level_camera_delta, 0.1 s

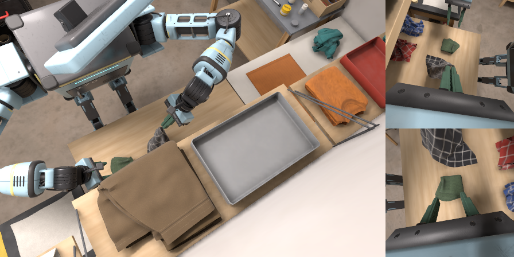R -243 1064 206, 43 85 29, 55 1 -83, 50. L -10 909 356, -50 81 -30, -51 0 86, 1. Base. Camera 1988, 10 93 35, 99 -10 0

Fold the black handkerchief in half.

R485488495506502491500 L490452490497497506499
